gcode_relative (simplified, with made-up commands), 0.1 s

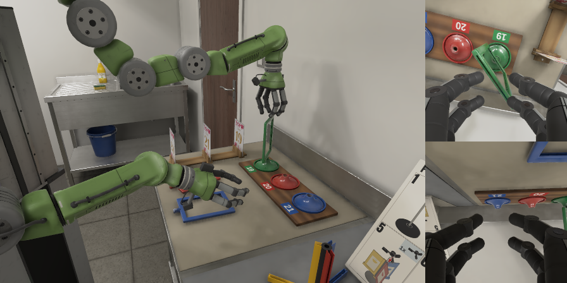R 469 163 118, 77 45 -45, -50 87 0, 33, tips 18 -24 146, 18 25 146, -18 24 147, -18 -25 146. L 543 523 244, 0 0 -100, -69 73 0, 32, tips 18 24 147, 18 -24 147, -18 -24 147, -18 24 146. Base. Camera 540 -463 541, -20 90 -40, 98 21 -2

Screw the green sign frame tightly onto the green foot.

T1 G91 G1 X-7.2 Y-0.3 Z-4.6 A-2.0 B3.4 C-0.1 S32.8
T2 G91 G1 X-0.3 Y-0.3 Z-0.2 A0.0 B0.1 C12.0 S31.8
